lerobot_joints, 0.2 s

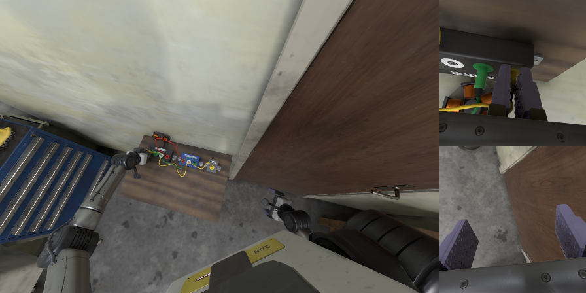R joints -58 -6 10 129 21 -46 106, 115 -250 83, 47 9 -88, 72 -61 33, 94. L joints 38 37 -63 66 62 -38 -12, 588 279 55, 41 -28 -87, 57 82 0, 10. Torso joints 639. Base. Camera 210 -20 855, 32 -12 -94, -36 -93 0
{"right_j1.pos": -57.7, "right_j2.pos": -6.2, "right_j3.pos": 9.9, "right_j4.pos": 129.4, "right_j5.pos": 20.8, "right_j6.pos": -45.8, "right_j7.pos": 105.8, "right_grip.pos": 100, "left_j1.pos": 37.8, "left_j2.pos": 36.7, "left_j3.pos": -63.4, "left_j4.pos": 66.0, "left_j5.pos": 62.0, "left_j6.pos": -37.7, "left_j7.pos": -12.1, "left_grip.pos": 10, "t1.pos": 638.7, "forward.pos": 0.0, "left.pos": 0.0, "turn_left.pos": 0.0}

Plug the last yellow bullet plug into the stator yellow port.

{"right_j1.pos": -57.6, "right_j2.pos": -6.2, "right_j3.pos": 9.9, "right_j4.pos": 129.3, "right_j5.pos": 20.9, "right_j6.pos": -45.8, "right_j7.pos": 105.7, "right_grip.pos": 100, "left_j1.pos": 37.8, "left_j2.pos": 36.8, "left_j3.pos": -63.3, "left_j4.pos": 66.3, "left_j5.pos": 62.0, "left_j6.pos": -37.6, "left_j7.pos": -12.1, "left_grip.pos": 27, "t1.pos": 638.9, "forward.pos": 0.0, "left.pos": 0.0, "turn_left.pos": 0.0}
